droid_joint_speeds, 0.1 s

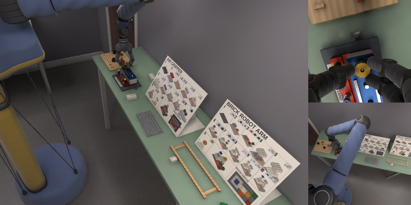R joints 98 32 -128 110 -57 -5 -162, 676 -177 101, 0 -1 -100, 83 -56 1, 17, tips 0 -19 177, 15 21 179, -15 21 178. Torso joints 911. Base. Camera -207 -1364 1004, 54 54 -65, 73 -69 4

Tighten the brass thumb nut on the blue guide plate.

[-0.09, 0.03, 0.15, -0.03, -0.12, -0.03, 0.93, 1.00, 0.000, 0.019, -0.014, 0.000, -0.018, -0.012, 0.000, -0.011, -0.010, -0.001, 0.000, 0.000, 0.00]
